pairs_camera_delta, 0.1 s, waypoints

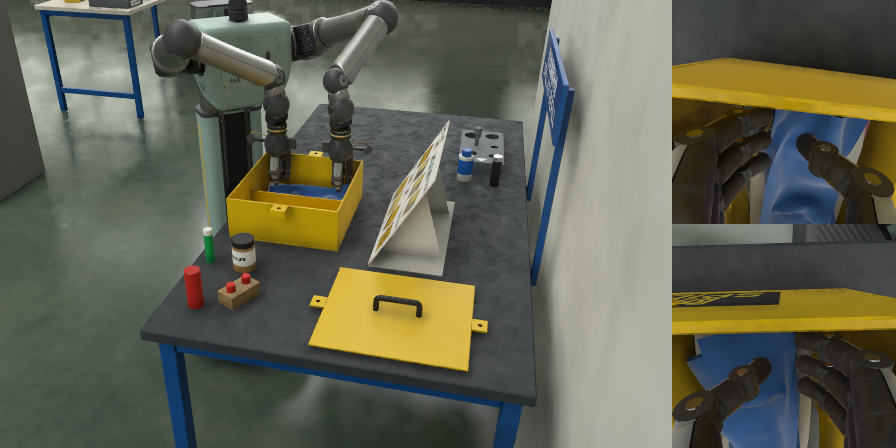R -178 -145 1964, -2 86 50, 18 -49 85, 20, tips 0 -20 145, 23 18 147, 0 18 146, -23 18 146. L 12 -123 1926, -1 87 49, -18 48 -86, 20, tips 0 20 145, 23 -18 146, 0 -18 146, -23 -18 147. Base. Camera 912, 1 -87 -49

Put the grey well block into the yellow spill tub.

R: position x=+0 y=-17 z=-10 rotation rx=-0.1 ry=-0.8 rz=-0.5 grip=+1 thumb thumb_x=+0 thumb_y=+0 thumb_z=+0 index index_x=+0 index_y=+0 index_z=+0 middle middle_x=+0 middle_y=+1 middle_z=+0 ring ring_x=+0 ring_y=+0 ring_z=+0 | L: position x=+0 y=-17 z=-9 rotation rx=-0.1 ry=-0.7 rz=-0.2 grip=+1 thumb thumb_x=+0 thumb_y=+0 thumb_z=+0 index index_x=+0 index_y=-1 index_z=-1 middle middle_x=+0 middle_y=+0 middle_z=+0 ring ring_x=+0 ring_y=+0 ring_z=+0 | base forward=+0 left=+0 turn_left=-0.1
